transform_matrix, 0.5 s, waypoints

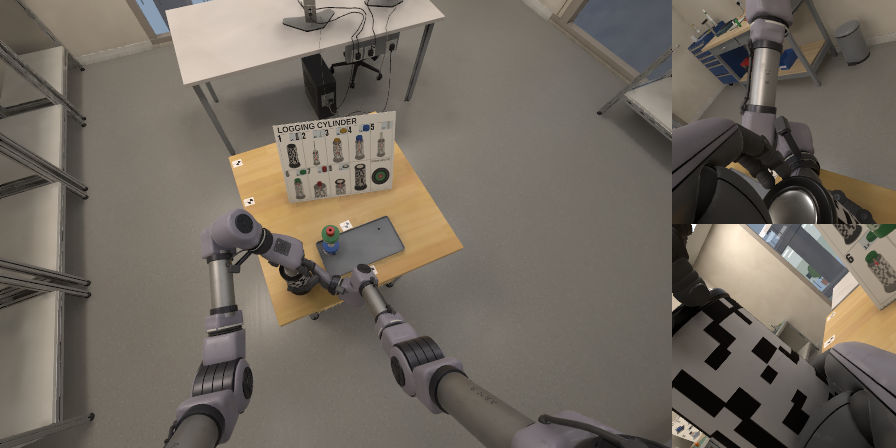R 428 101 969, -10 99 -5, 99 10 1, 42, tips 14 16 122, 23 75 124, 5 70 125, -13 75 121, -36 85 107. L 430 73 1078, 0 0 -100, 42 91 0, 78, tips 15 0 125, 25 -93 125, 5 -93 125, -11 -40 66, -27 -38 59. Base. Head -11 66. Camera 219 -12 1802, 40 -8 -91, -20 -98 0
right matrix: -0.012 0.995 -0.100 0.428 0.050 0.101 0.994 0.101 0.999 0.007 -0.051 0.969; gripper: 0.042; thumb: 0.014 0.016 0.122; index: 0.023 0.075 0.124; middle: 0.005 0.070 0.125; ring: -0.013 0.075 0.121; little: -0.036 0.085 0.107
left matrix: -0.909 0.417 0.003 0.430 0.417 0.909 -0.001 0.073 -0.004 0.000 -1.000 1.078; gripper: 0.078; thumb: 0.015 0.000 0.125; index: 0.025 -0.093 0.125; middle: 0.005 -0.093 0.125; ring: -0.011 -0.040 0.066; little: -0.027 -0.038 0.059
base: 0.000 0.000 0.000
head: -0.198 1.149

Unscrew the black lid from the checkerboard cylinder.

right matrix: 0.000 0.995 -0.102 0.426 0.055 0.101 0.993 0.100 0.998 -0.006 -0.055 0.965; gripper: 0.027; thumb: 0.016 0.052 0.114; index: 0.022 0.057 0.121; middle: 0.006 0.065 0.123; ring: -0.012 0.069 0.120; little: -0.045 0.078 0.108
left matrix: -0.914 0.405 0.003 0.429 0.405 0.914 -0.001 0.073 -0.003 0.000 -1.000 1.077; gripper: 0.053; thumb: 0.018 -0.045 0.118; index: 0.022 -0.068 0.124; middle: 0.005 -0.069 0.122; ring: -0.011 -0.040 0.063; little: -0.027 -0.038 0.057
